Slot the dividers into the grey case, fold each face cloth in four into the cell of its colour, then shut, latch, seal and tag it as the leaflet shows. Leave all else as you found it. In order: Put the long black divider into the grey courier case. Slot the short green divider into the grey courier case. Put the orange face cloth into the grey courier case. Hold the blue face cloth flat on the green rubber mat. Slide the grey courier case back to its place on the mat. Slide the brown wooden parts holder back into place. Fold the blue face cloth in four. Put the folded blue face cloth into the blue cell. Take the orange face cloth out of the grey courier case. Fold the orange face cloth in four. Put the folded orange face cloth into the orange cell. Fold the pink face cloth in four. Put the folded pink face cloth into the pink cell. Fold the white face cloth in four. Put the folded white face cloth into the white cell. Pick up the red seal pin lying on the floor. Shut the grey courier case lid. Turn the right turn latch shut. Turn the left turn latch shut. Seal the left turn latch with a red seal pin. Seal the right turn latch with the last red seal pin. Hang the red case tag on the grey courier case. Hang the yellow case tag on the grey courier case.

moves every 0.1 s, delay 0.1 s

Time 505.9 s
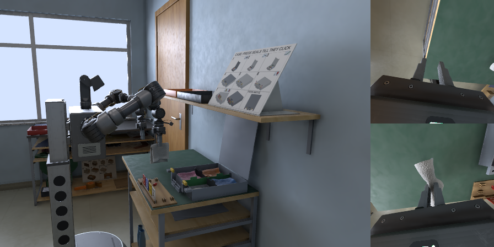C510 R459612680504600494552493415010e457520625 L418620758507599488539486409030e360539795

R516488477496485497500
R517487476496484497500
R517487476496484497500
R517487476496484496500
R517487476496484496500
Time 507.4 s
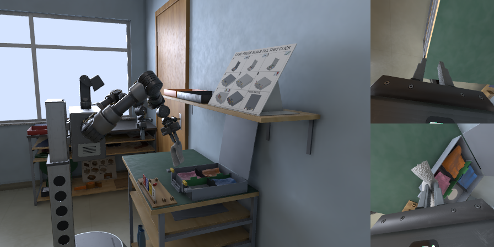C510 R490601646542591495588458478010e456508598 L418620758507599488539486409030e360539795

R524499478497486491500
R524500478498486490500
R524499478498486490500e508517461
R524499478498486491500e509521458
R525500477498488492500e507523457
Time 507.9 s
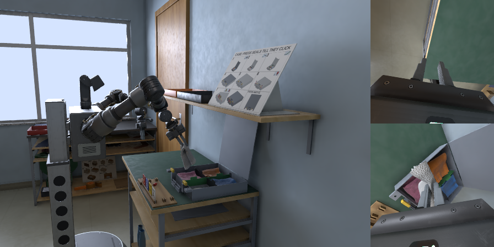C510 R503601635556583504583444502010e460514581 L417620758507599488539486409030e360539795

R526500476499490493500e505527455
R527501474500492494500e502528455
R527501473501494495500e500530456
R527501472501495496500e498532458
R528502472501495496500e495529462
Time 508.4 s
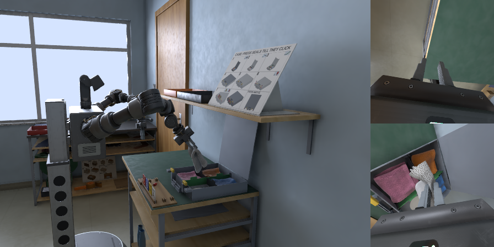C510 R518602620564576514574435515010e462531554 L418620758507599488539486409030e360539795

R529502472501495496500
R528501473501495496500
R527501473501495496500
R527501473501495496500
R527502473501494496500
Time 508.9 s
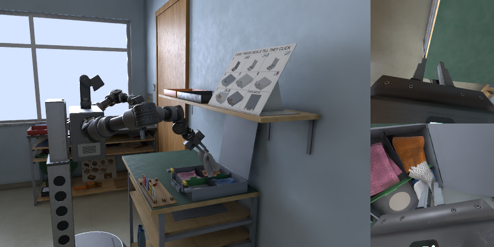C510 R532602607567572520569430520010e459541541 L418620758507599488539486409030e360539795

R528502473500495496497
R525501475500495496500
R521500480501496496500
R514500485501497497500
R508500491
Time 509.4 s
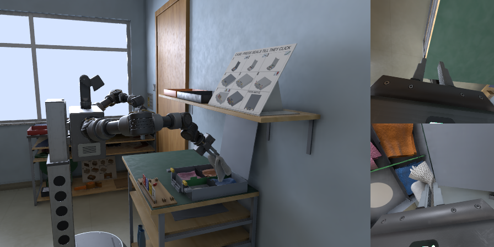C510 R545604594569567527563426525008e454549531 L418620758507599488539486409030e360539795

R504499496
hold
hold
hold
hold
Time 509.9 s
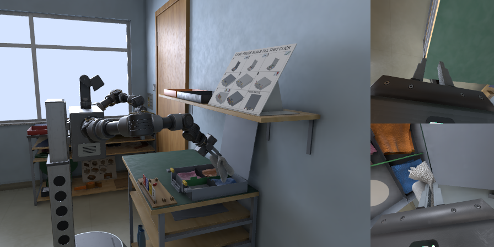C510 R546603593569567527562426525008e454550531 L418620758507599488539486409030e360539795

hold
hold
hold
hold
hold
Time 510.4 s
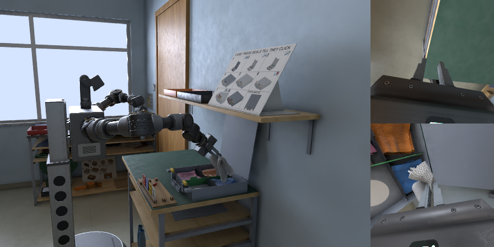C510 R546603593569567527562426525008e454550531 L418620758507599488539486409030e360539795

hold
hold
hold
hold
hold
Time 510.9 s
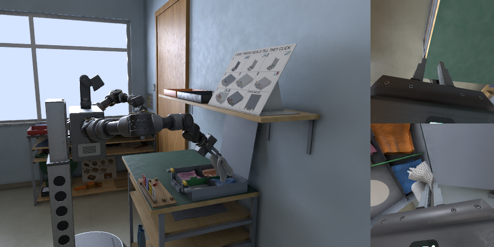C510 R546603593569567527562426525008e454550531 L418620758507599488539486409030e360539795

hold
hold
hold
hold
hold
hold
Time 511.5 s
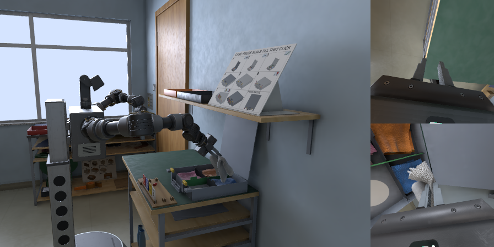C510 R546603593569567527562426525008e454550531 L418620758507599488539486409030e360539795

hold
R499501500
R497503500
R495506499499499501500e499499499
R493508498499499502500e499499499
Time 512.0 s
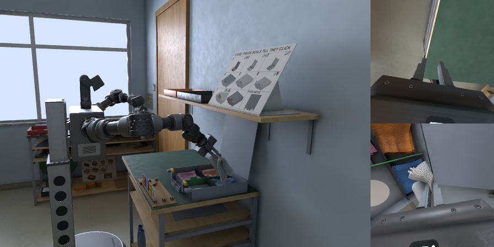C510 R546604593569567527562426525008e454550531 L418620758507599488539486409030e360539795

R491509497499500502500e497500497
R489510496499500502500
R488510495
R488510495
R488510495500500501500
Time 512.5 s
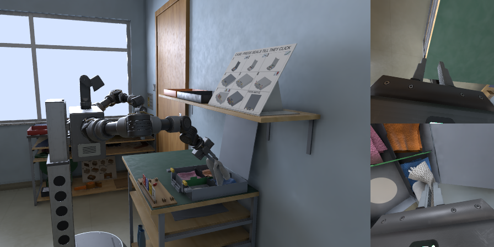C510 R541609592567570527565428526008e452551529 L418620758507599488539486409030e360539795

R487509495
R487508495
R487508495
R487509495e493510491
R487509495499499501500e494511492
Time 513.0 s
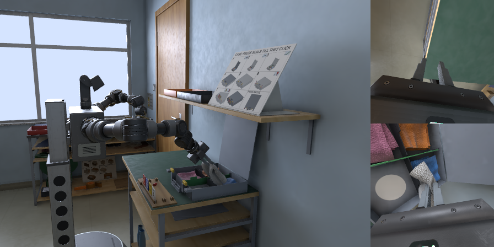C510 R534614589566570526565429526008e448555523 L418620758507599488539486409030e360539795

R488509495
R488510496
R488510496500500501500
R488510496499500501500
R488510495499500501500
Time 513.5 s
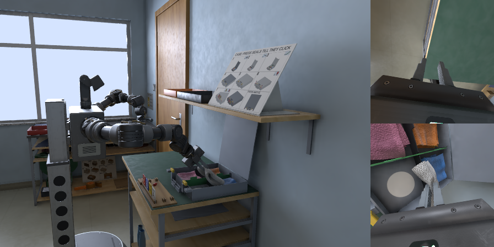C510 R528619587565571527566430527008e445559520 L418620758507599488539486409030e360539795

R488511495499500501500
R488510495499500502500
R488510495499500502500
R488510496499500503500
R487511495499500503500
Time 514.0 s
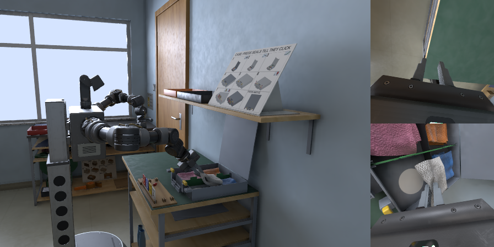C510 R521625584563573525568432527008e442562517 L418620758507599488539486409030e360539795

R487511495499499503500
R487511495498499504500
R489509496498500504500
R491507497499500503500
R493505498499500502500
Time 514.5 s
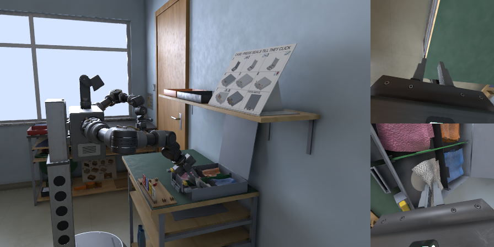C510 R516629582559577524572436529008e440564515 L418619758507599488539486409030e360539795

R495504498
R498502499499500501500
hold
hold
hold
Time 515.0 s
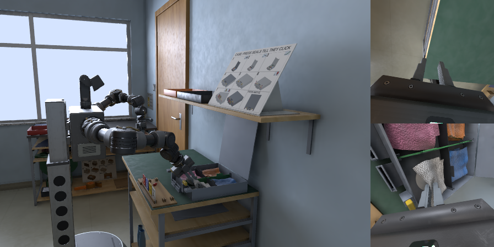C510 R514631581557579523573438529008e440564515 L418620758507599488539486409030e360539795

R500500499500500501500
R499501499499500502500
R498502500499500504500
R498503500498500506500
R498504499497500508500
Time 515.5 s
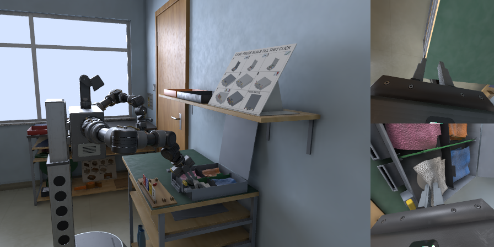C510 R513632581555581522575441530008e440563515 L418620758507599488539486409030e360539795

R497505499496500509500
R497506499496500509500
R497506500496500509500
R497506500497500509500
R497506499497500510500
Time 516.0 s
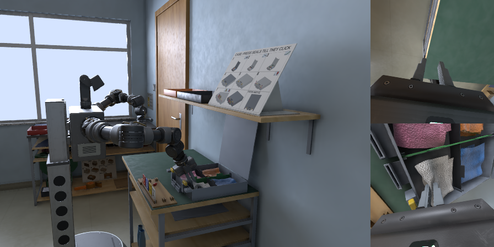C510 R512635580540590516584456533008e447559522 L418620758507599488539486409030e360539795

R497506499496500510500
R498506499496500509500
R498505500497500508500
R498504500497500507500
R498502500498500505500
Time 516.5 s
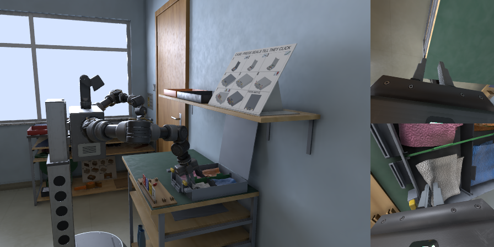C510 R511638580527595511589470535008e452557527 L418620758507599488539486409030e360539795

R499502499499500503500
R499501499
hold
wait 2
R500499501499500501513
R501498501
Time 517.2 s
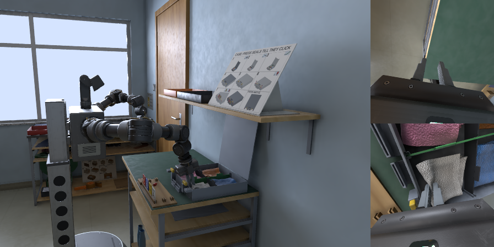C510 R511638580524597510590474536008e454556529 L418620758507599488539486409030e360539795

R501498501
R501497500
R501497500500500501500
R501497500
R500497501
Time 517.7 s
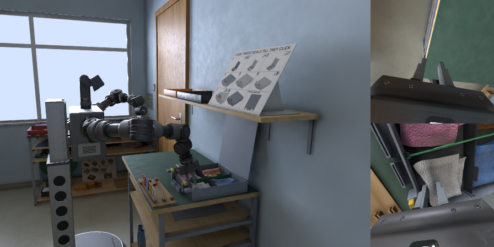C510 R511637580522597509590476536021e455555531 L418620758507599488539486409030e360539795

R500496501
hold
hold
hold
R500499500
R499496500
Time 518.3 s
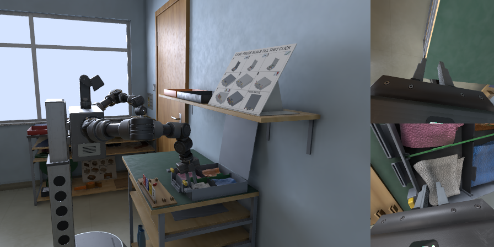C510 R511636580522597509590476536021e455554531 L418620758507599488539486409030e360539795

R499492500
R500489500
R501486500500500499500
R502483500500500497500
R503482501501500496500
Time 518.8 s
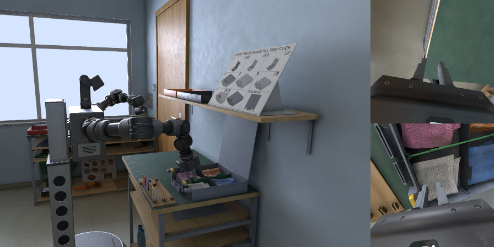C510 R511632580523597509590475536021e455553531 L418620758507599488539486409030e360539795

R503482501501501496500
R503484501502500496500
R503487501502500496500
R503491501501500497500
R502494501500500498500
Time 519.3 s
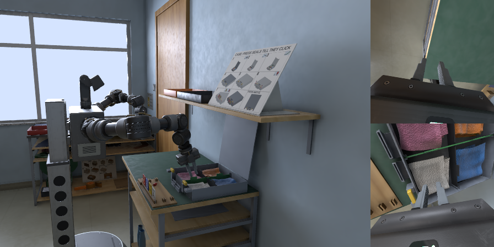C510 R513623581530595512588468535021e452552528 L418620758507599488539486409030e360539795

hold
R500499500500500499500
hold
hold
hold
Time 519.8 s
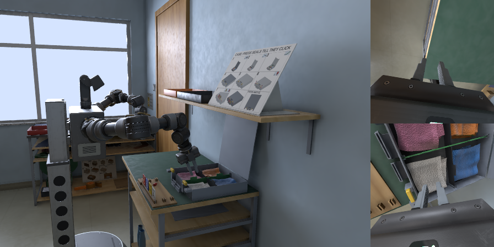C510 R513622581532594512587466535021e452552527 L418620758507599488539486409030e360539795

R496499503500500501500
R491497506
R483494511499501502500
R476492516499502504500
R469489522499502505500e504483510
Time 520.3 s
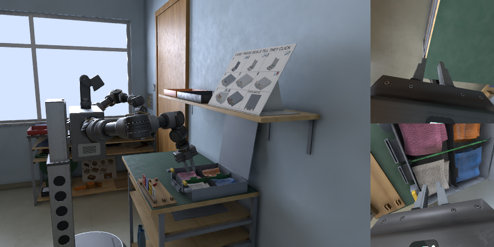C510 R508620584530595511588468534021e452551528 L418620758507599488539486409030e360539795

R464488526499502506500e504476513
R462490528498502506500e506475517
R463493529499503505500e507474522
R465496531499503505500e509476524
R467498533499503505500e512480528
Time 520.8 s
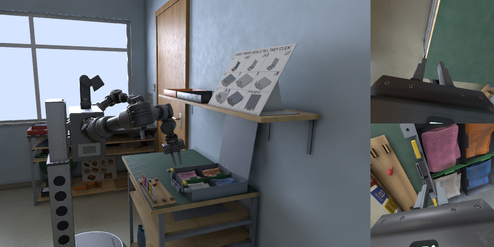C510 R490615598522597508592477531021e454540535 L418620758507599488539486409030e360539795

R467500534499503505500e513482532
R467500534499504505500e513483534
R466500534499504505500e512483535
R466500534499503505500e511484538
R467500534500503505500e509485539
